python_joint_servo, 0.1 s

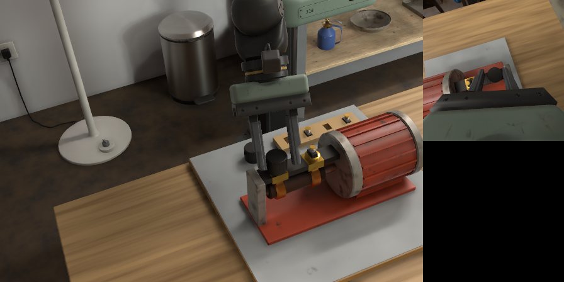R joints 40 53 13 60 5 34 -27, 722 -404 137, 57 -13 -81, -21 -98 1, 41. Torso joints 520. Camera 1266 -675 706, -72 22 -65, 36 93 -8
arm.servo_j([0.700, 0.922, 0.218, 1.053, 0.087, 0.599, -0.465])
arm.gripper.move(0.041)
torso.move(0.520)

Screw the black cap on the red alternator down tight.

arm.servo_j([0.834, 1.070, 0.462, 0.810, 0.086, 0.887, -0.926])
